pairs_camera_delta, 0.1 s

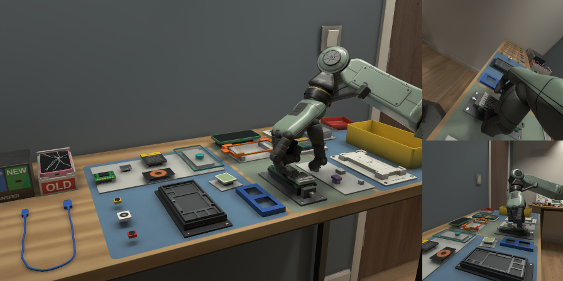R 200 73 866, 8 98 18, -92 14 -37, 28, tips 22 23 129, 22 89 131, 8 52 89, -13 49 79. Base. Camera 408, -1 -94 -33

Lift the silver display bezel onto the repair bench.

position x=-10 y=-16 z=+18 rotation rx=-0.1 ry=+0.0 rz=-0.1 grip=+1 thumb thumb_x=+0 thumb_y=+0 thumb_z=+0 index index_x=+0 index_y=+0 index_z=+0 middle middle_x=+0 middle_y=+0 middle_z=+0 ring ring_x=+0 ring_y=+0 ring_z=-1 | base forward=+0 left=+0 turn_left=+0.0
